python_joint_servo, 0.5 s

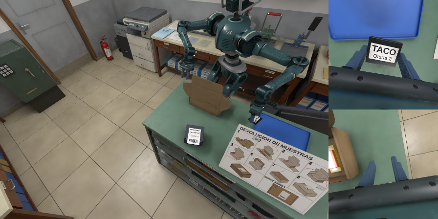R joints 98 6 -103 88 82 -65 54, 490 81 991, 30 17 -94, 52 -86 1, 36. L joints 97 110 -105 101 76 -82 99, 246 626 946, -3 17 -99, 96 27 2, 69. Torso joints 434. Base. Camera 936 984 1786, -16 -62 -76, -93 36 -10
right.servo_j([1.707, 0.102, -1.805, 1.532, 1.423, -1.142, 0.948])
right.gripper.move(0.036)
left.servo_j([1.693, 1.926, -1.833, 1.762, 1.328, -1.438, 1.719])
left.gripper.move(0.069)
torso.move(0.434)
base.move(0.000, 0.000, 0.000)

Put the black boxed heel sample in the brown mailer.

right.servo_j([1.708, 0.102, -1.804, 1.532, 1.424, -1.143, 0.947])
left.servo_j([1.700, 1.958, -1.796, 2.022, 1.314, -1.477, 1.566])
left.gripper.move(0.067)
